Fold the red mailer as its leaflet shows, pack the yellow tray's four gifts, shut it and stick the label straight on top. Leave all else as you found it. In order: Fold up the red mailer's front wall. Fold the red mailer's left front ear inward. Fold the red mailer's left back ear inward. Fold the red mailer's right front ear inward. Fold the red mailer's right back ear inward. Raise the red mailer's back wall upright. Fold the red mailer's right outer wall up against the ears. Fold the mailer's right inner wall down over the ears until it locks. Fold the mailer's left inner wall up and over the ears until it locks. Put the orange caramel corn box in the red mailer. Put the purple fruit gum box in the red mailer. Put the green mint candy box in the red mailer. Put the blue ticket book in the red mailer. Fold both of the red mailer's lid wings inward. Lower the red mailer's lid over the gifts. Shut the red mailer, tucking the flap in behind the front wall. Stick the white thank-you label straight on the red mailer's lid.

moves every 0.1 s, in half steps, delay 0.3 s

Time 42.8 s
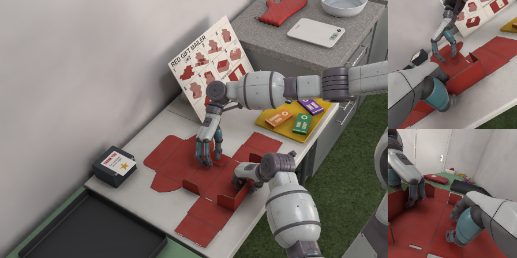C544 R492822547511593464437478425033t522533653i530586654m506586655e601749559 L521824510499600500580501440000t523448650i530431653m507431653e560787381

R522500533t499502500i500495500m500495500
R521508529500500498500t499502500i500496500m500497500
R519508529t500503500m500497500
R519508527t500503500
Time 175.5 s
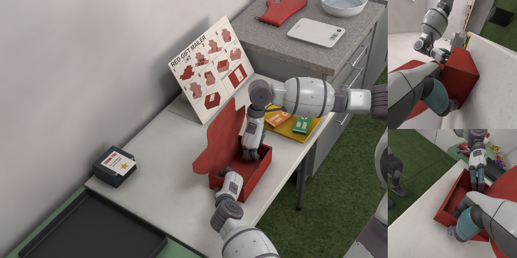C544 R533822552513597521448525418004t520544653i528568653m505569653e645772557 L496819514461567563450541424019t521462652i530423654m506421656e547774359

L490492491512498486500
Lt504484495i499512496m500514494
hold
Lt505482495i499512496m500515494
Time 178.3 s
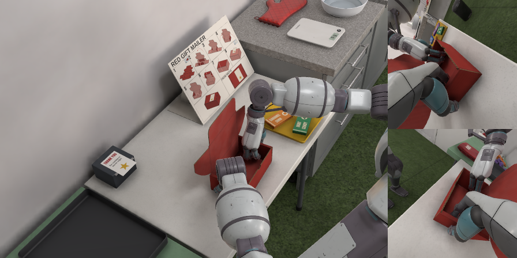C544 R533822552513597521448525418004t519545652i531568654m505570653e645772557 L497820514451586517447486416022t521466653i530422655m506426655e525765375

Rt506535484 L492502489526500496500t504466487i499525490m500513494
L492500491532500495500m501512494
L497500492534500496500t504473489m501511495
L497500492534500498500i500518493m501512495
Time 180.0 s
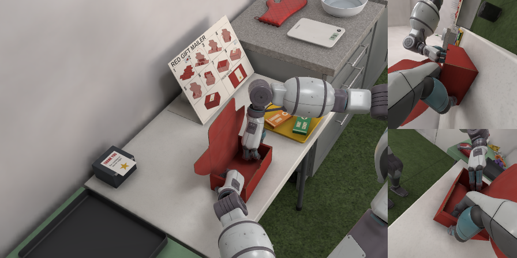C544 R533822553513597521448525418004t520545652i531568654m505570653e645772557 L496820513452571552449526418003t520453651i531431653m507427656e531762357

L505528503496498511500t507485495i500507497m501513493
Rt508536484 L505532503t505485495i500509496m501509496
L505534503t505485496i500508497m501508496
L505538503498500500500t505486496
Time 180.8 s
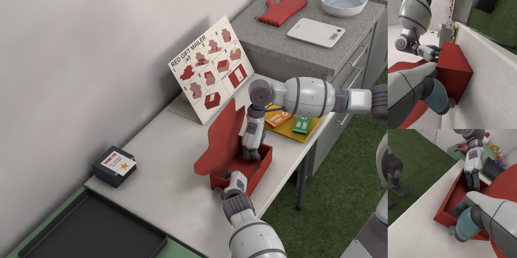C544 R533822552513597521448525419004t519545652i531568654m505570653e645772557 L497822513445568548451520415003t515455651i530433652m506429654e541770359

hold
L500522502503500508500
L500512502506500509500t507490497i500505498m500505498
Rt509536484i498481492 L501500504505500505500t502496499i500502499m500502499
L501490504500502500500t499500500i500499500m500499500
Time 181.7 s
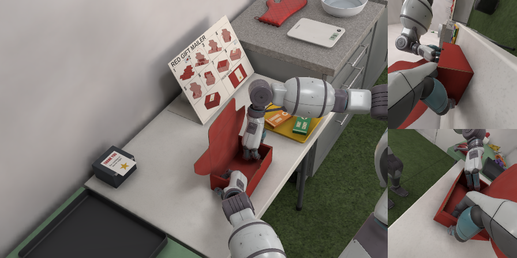C544 R533822552514597521448525418004t520545652i529569654m505570653e645772557 L497822513447570548451520415006t515457651i530432653m506428655e540770358

L510490496469508473500t502505500i500491501m500491500e456480538
L514494490471508470500t506509501i500489501m500490500
L516496485470508468500t507509502i500490501
L514496484470506468500t505504502i500494501
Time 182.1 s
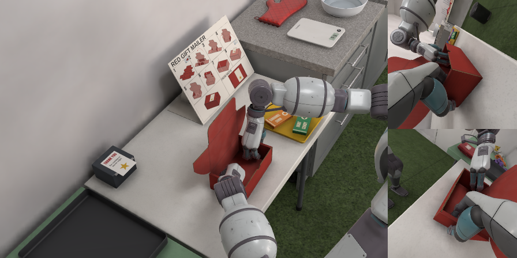C544 R533822553514597521448525418004t521545653i530569654m505570653e645772557 L498818514457582537449511415012t514461651i530430653m506427654e533767365

L514498484472506468500t502500501
L514500484472508468500
L514500484470508468500i500499500
L512498486473506470500t500499500
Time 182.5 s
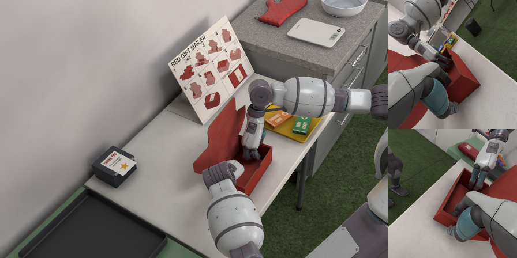C544 R533822553513597521448525419004t521545653i530569654m505570653e645772557 L501817511475595521446505416031t521470653i530418654m506417654e525763371

L509500490480504479500
hold
hold
hold
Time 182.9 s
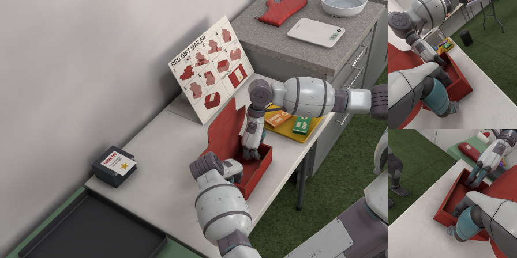C544 R533822553513597521448525419004t521545653i530569654m505569653e645772557 L505817507498600502443500418031t521468653i530417654m506417655e519760380

hold
hold
hold
L500504500
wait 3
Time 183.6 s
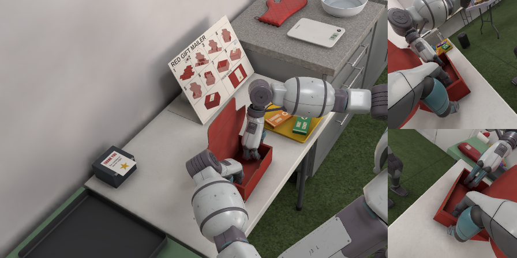C544 R533822553513597521448525419004t521544653i530568654m505569653e645772557 L505817506500600500442500418030t521468653i530416654m506417655e519760381

R503506504492498503500t506528489i499485494m500494498 L498474500t500502500i500498500m500497500
R505502505485494509500t502510497i500495498m500498499 L494442501500502500500t500506500i500494500m500494500
R506496509480494511500t500499500i500501500m500501500 L488410500502502500500t500509500i500491500m500491500
R506490509480494513500 L484402490504502497500t500511500i500490500m500490500
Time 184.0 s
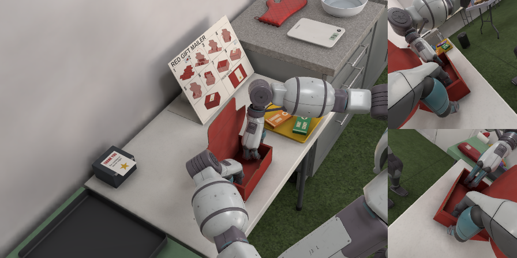C544 R533822553513597521448525419004t521544653i530568654m505569653e645772557 L505817506500600500442500418030t521468653i530416654m506417655e519760381

R501462508480500513500t500499500m500501500 L470420464511496492500t500509500i500491500m500491500
R498434502480506511500t500499500i500500499 L456448440518492487500
R498408500487506506500t500497500i500502500m500503500 L452476433520490485500
R504402501494506503500t500493500i500509500m500507500e501490516 L458486444516492487500
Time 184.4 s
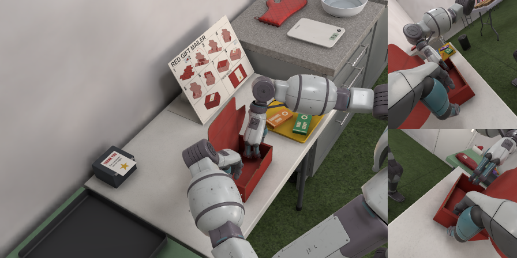C544 R534821554506599509449511414008t521543653i531571655m505571653e648772557 L503802506500600501441501419048t521476653i530407654m506407655e515755379

R512418512500512500500t501491500i499512500m500510500e510492514 L477494469509496492500
R522450521500524498500t501490500i499512500m500512501 L492502491504498497500
R527474526500532498500t501490500i500511500m501512501
R529486526502538500500t500490500i500511500m501512500 L502502502
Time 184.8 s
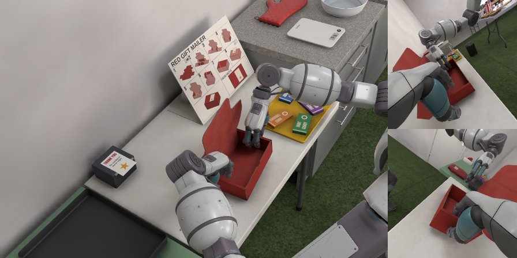C544 R533805554500600501446500416014t520539653i531574654m505574653e650771560 L495793495508599513447516417059t521482653i530402654m506402655e516752366

R529494526502540500500t500489500i500511500m500511500
R531496527502540500500t500489500i500511500m500511500
R531498531502540500500t500490500i500510500m500510500
R531500531502540500500m500506500
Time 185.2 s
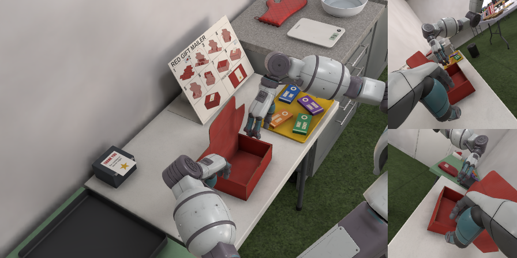C544 R538797558500600501430501428042t521527653i530589654m506590654e658771560 L494793494509598515447518417059t521482653i530402654m506402655e517753365

R531502531502540502500e549512480
R530502532502540502500e545512476
R528504532504540499500e539512475
R526504532504538499500
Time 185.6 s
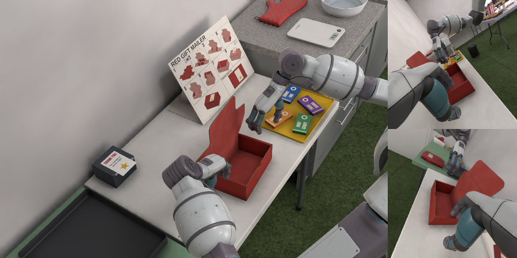C544 R545796565501600502411502454067t521514653i530602654m506602654e671773557 L494793494509598515448518417059t521482653i530402654m506402655e517753365

R524508533502538500500
R522510533502540500500
R518512534504540499500
R516514536504540499500
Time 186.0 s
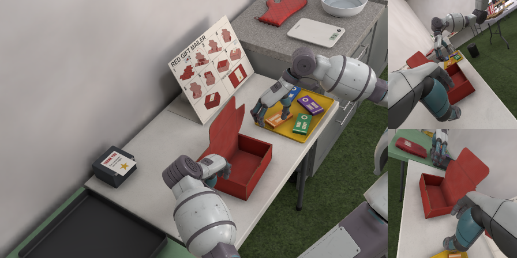C544 R550797572501600504402502479068t521514653i530603654m506603654e678776552 L494793494509598515448518417059t521482653i530402654m506402655e517752365

R512516537504540499500
R510518537504540499500
R510520535504540499500e494522463
R508522537502540500500e490524461
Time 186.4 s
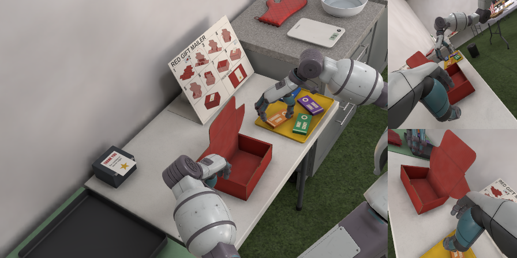C544 R554799578503600504400502504068t521514653i530603654m506603654e681778548 L494793494509598515447517417059t521482653i530402654m506402655e517752365

R508520537502540500500e486522464
R508522537504538499500e484518466
R508522537504538499500
R506522537504540499500
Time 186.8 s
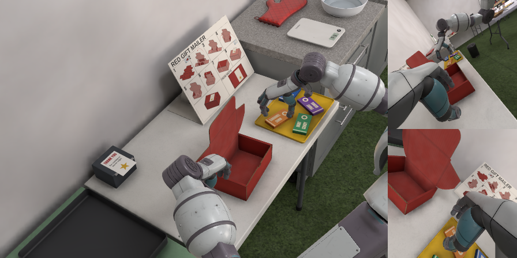C544 R556803586504600504406502535068t521514653i530603654m506603654e679783540 L494793494509598515447517417059t521482653i530402654m506402655e517753365

R506522537504540499500
R506520537504540499500
R506520539504540497500
R506520534504536497500
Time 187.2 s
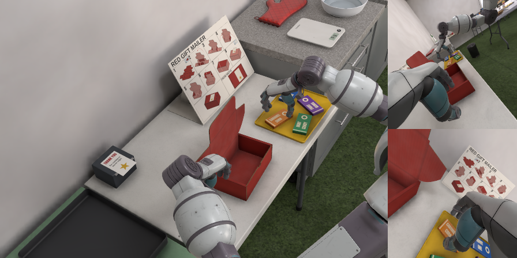C544 R558807594505600505420501560068t521514653i530603654m506603654e675786533 L494793494509598515447517417059t521482653i530402654m506402655e517752365

R504514522504522499500
R501506508502510500500
hold
hold
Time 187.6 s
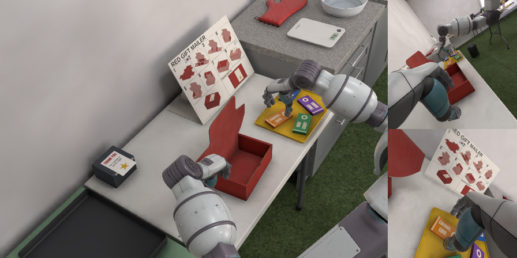C544 R559810601507600505436501577068t521514653i530603654m506603654e670788530 L494793494509598515447517417059t521482653i530402654m506402655e517752365

hold
hold
hold
hold
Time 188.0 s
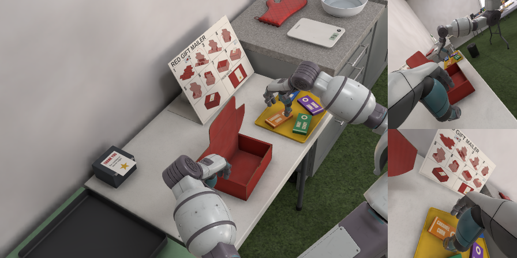C544 R560811602507600505439500580068t521514653i530603654m506603654e669789528 L494793494509598515447517417059t521482653i530402654m506402655e517752365

L500498500
hold
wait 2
R498526502500498500500
R497550505
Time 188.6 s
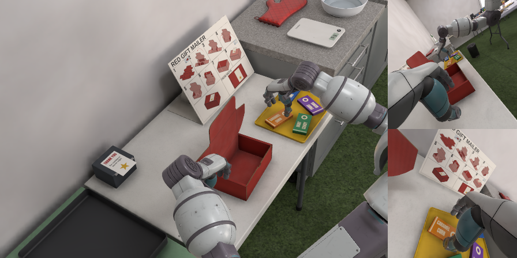C544 R560810602507600505439500579068t521514653i530603654m506603654e669789529 L494793494509598515447517417059t521482653i530402654m506402655e517752365

R496562503
R498554502
R500544500
R500534500
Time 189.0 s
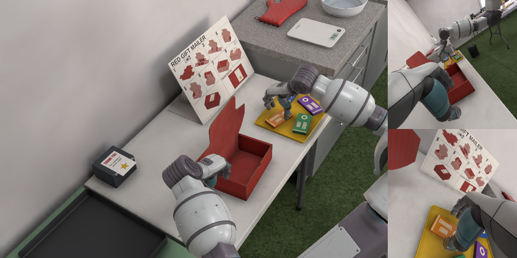C544 R559818603507600505439500579068t521514653i530603654m506603654e670789527 L494793494509598515447517417059t521482653i530402654m506402655e517752365

R500518500
hold
Rt500505500i500496500m500497500
Rt500508500i500492500m500493500
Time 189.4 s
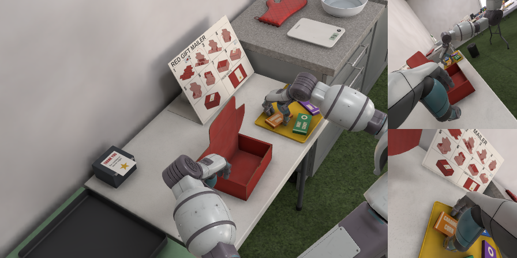C544 R559824603506600506439499579068t521514653i530601654m506603654e670790526 L494793494509598515447517417059t521482653i530402654m506402655e517752365

R500512500t500512500i500489500m500490500
Rt501512500i500488500m500489500
Ri500489500m500495500
Rt501498500i500496500m500501500
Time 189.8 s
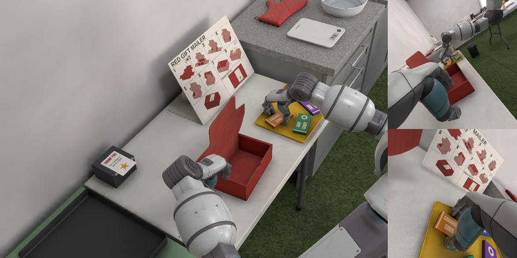C544 R559824603506600506439499579059t520518653i529599654m506596654e670790525 L494793494509598515448517417059t521482653i530402654m506402655e517752365

Rt501500500i500501500m500499500
R502514500t501505500i500498500m500497500
Rt501510499i500496500m500495499
Rt502512499i500494500m500495499
R502504500
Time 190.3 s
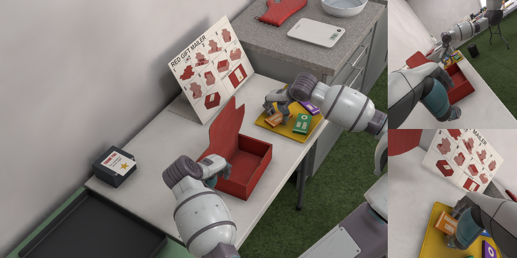C544 R559824603506600506439499579053t520520653i529594654m506593655e670790525 L494793494509598515447517417059t521482653i530402654m506402655e517752365

R502486500t501512498i500492499m500494498
R500466500i500491499
R498444502 L500498500
R500448500
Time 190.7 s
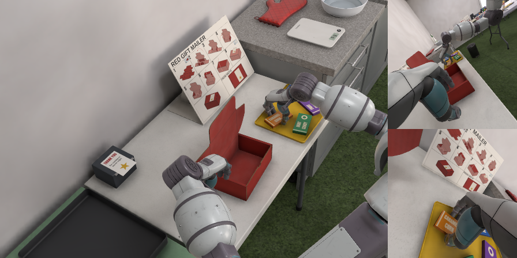C544 R559823602506600505439500579050t522523653i529593655m505592655e670790525 L494793494509598515448517417059t521482653i530402654m506402655e517753365

hold
R502496498500500498500
R500502500
hold
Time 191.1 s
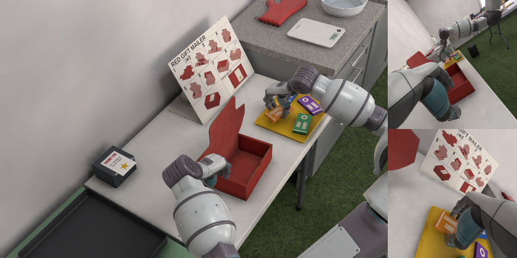C544 R559814603507600506439500579050t521522653i529592654m505592654e669789528 L494793494509598515447517417059t521482653i530402654m506402655e517752365

hold
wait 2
R500502500
hold
Rt499512499
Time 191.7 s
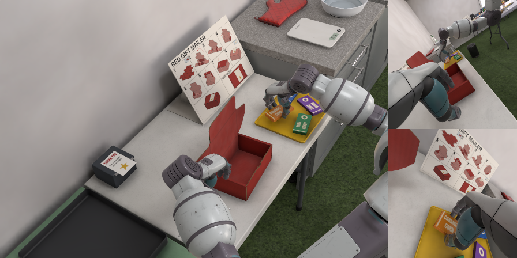C544 R559815603507600506439500579050t521522653i529592654m505592654e669789528 L494793494509598515447517417059t521482653i530402654m506402655e517752365

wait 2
R497488480500484500500
R492474463500468500500
R490466453500460500500
R490466453500460500500
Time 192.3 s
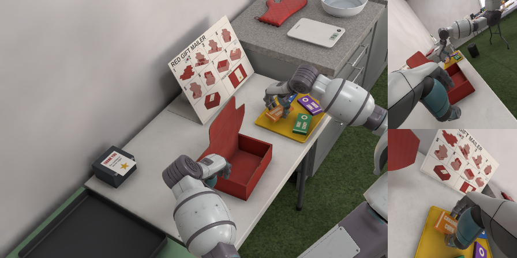C544 R559814603507600506438500579050t520522653i529592654m505592654e669789528 L494793494509598515447517417059t521482653i530402654m506402655e517752365

R490468451498460500500
R490466451498460500500
R490466453498460500500
R490466453498460500500
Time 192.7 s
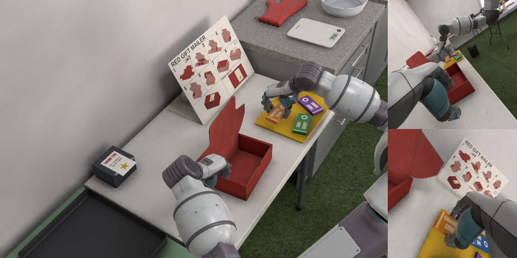C544 R557808593506600508420500559050t520522653i529592654m505592654e675787532 L494793494509598515447517417059t521482653i530402654m506402655e517752365

R488466453498460500500
R486470454498460500500
R482476452498460500500
R478482453498460500500
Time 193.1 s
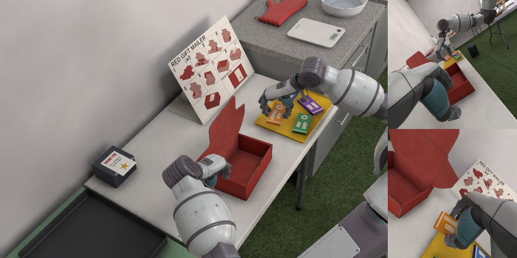C544 R554802584503600509406500535050t520522653i529592654m505592654e679784538 L494793494509598515447517417059t521482653i530402654m506402655e517752365

R474486454498460500500
R472492454498460500500
R468498453498460500500
R466500453500460500500
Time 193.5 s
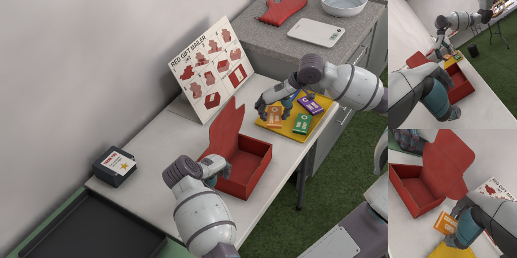C544 R550797573501600509400500505050t520522653i529592654m505592654e679779547 L494793494509598515447517417059t521482653i530402654m506402655e517752365

R464502453498460500500
R464502453498460500500
R464502453498460500500
R464502453500460500500
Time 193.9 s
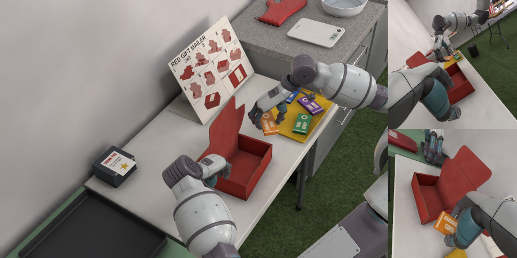C544 R544797565499600510402500481050t520522653i529592654m505592654e675778550 L494793494509598515447517417059t521482653i530402654m506402655e517752365

R464502453500460500500
R464502453498460500500
R464502453498460500500t501513498m501495500
R466504453498460500500
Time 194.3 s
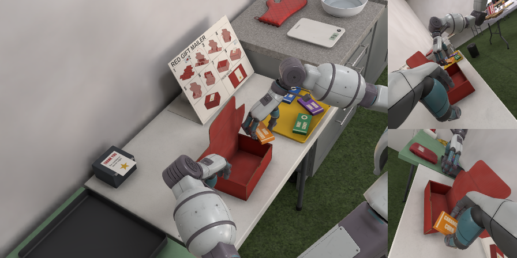C544 R536797554496600509412501452050t520522653i529592654m505592654e665775555 L494793494509598515447517417059t521482653i530402654m506402655e517752365

R466502453500460500500e441496500
R466504455498460500500
R467510461498462500500
R472520466500464500500
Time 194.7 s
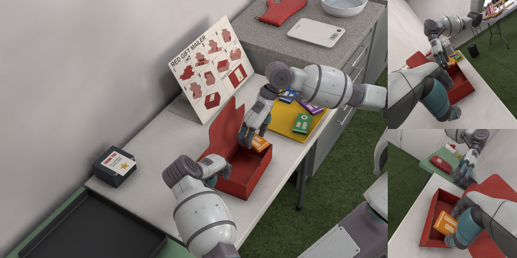C544 R529798546494600507427500432050t520522653i529592655m506592655e657773557 L494793494509598515447517417059t521482653i530402654m506402655e517752365

R477544473500474500500
R482568479
R490580489
R495576497500500500500
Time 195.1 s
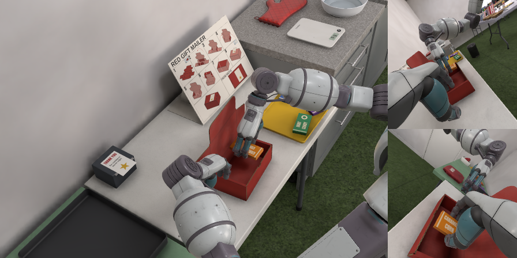C544 R523801538493600505447500415050t520522653i529592655m506592655e646772557 L494793494509598515447517417059t521482653i530402654m506402655e517752365

R496566503
R498558500
R500546500
R500534500t501509499i500495499m500496499
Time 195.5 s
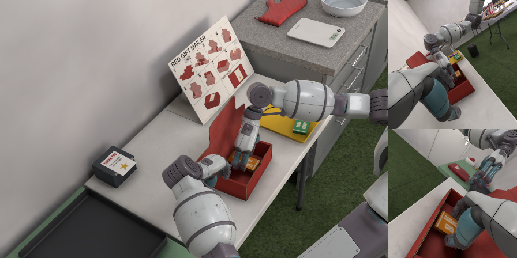C544 R521818536493600504450500414050t520522653i529592655m506592655e644775553 L494793494509598515447517417059t521482653i530402654m506402655e517752365

R500520502t500503500i500498500m500499500
Rt500499500i500501500m500501500
hold
Ri500502500m500501500
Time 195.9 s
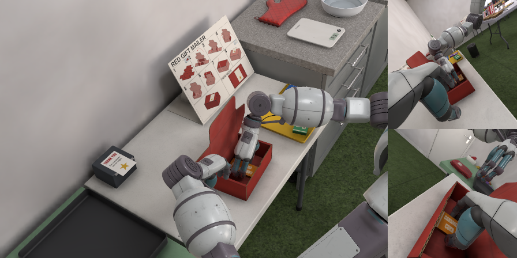C544 R521824536493600504450500414050t520522653i530592654m506592655e644776551 L494793494509598515447517417059t521482653i530402654m506402655e517752365

Rt500499500m500501500
Rt500497500i500504500m500503500
Rt501493500i500508501m500507500
Ri500509500m500506499
Rt502494500i501510500m500503499
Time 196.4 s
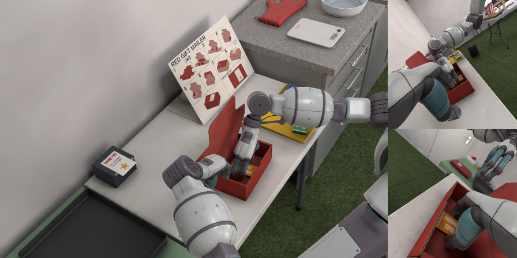C544 R521824536492600504450500414053t520520653i529593654m506594655e644776551 L494793494509598515448517417059t521482653i530402654m506402655e517752365

Rt501499500i501509500
hold
R502500500
R502472500t501499500
